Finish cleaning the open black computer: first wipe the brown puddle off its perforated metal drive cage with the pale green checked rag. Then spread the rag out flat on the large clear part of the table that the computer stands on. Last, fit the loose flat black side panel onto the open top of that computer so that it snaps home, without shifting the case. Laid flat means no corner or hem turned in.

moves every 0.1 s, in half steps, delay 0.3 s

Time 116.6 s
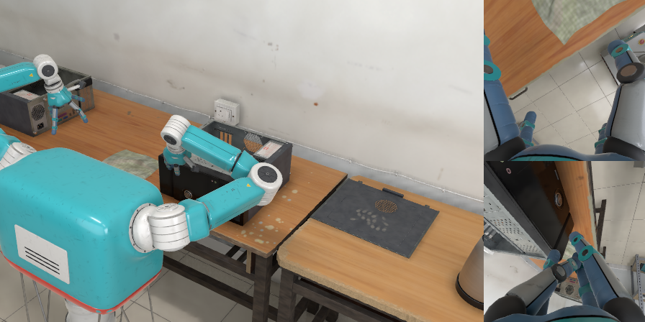C531 R459733622497587549402488516000t500519614i518500631m500525631r482500631e523712568 L354726688520597516591487461125t500569623i596500608m500431623r410500614e285687638

R574496453498576530500m500496499e541478422
R572494451497576528500m500495499e536488426
R572494453498576530500t500505496e529498426
R573498457498574530500m500493498e524498423
R576500458499570527500e518500422
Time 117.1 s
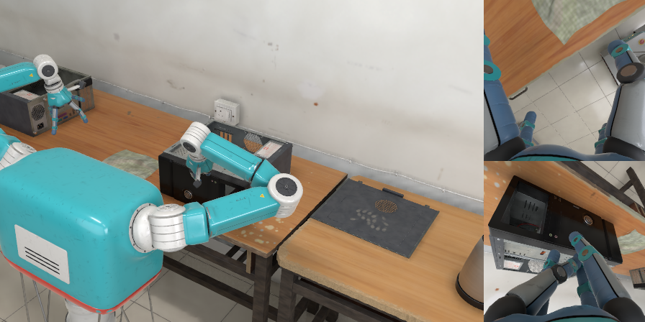C531 R480732608507589546444466575000t500519614i518500631m500526632r482500631e534709548 L354726688520597516591487461125t500569623i596500608m500431623r410500614e285687638

R580502466500564523500t500503497e516504421
R586508474501558518500t500502498m500492498e511500420
R592514487502550514500t500502497m500495499
R598520496503542510500t500501498
R605528506505534505500t500502498
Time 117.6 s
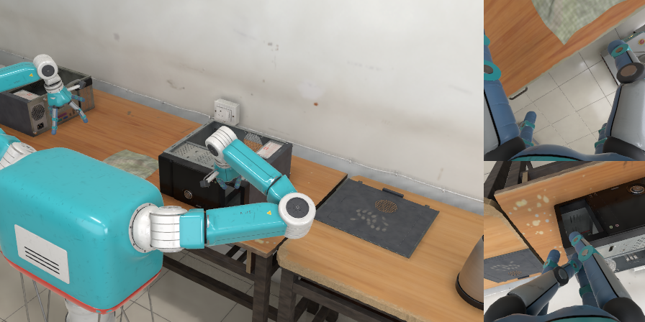C531 R502734599513591539509460591000t500520613i518500631m500524631r482500631e540709525 L354726688520597516591487461125t500569623i596500608m500431623r410500614e285687638

R610532515507526502500t500503497
R614536522506522498500e500530484
R618538528505520496500t500503498
R620540529507518494500t500503497
R618538528507518494500t500503498
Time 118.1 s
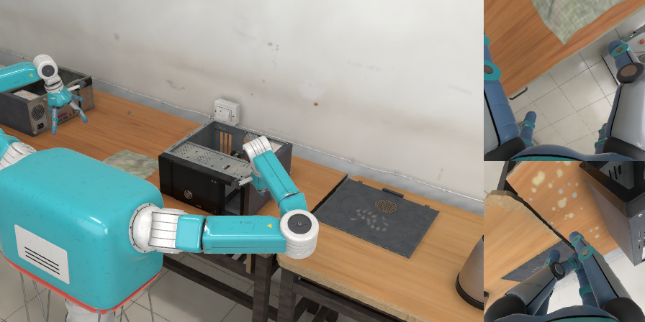C531 R532742601520591538539458582000t500519613i518500631m500523631r482500631e540713514 L354726688520597516591487461125t500569623i596500608m500431623r410500614e285687638

R618540528507518494500
R616538530507516494500
R618538530507518494500t500501498
R616538530509518493500m500496499
R616538530509516493500
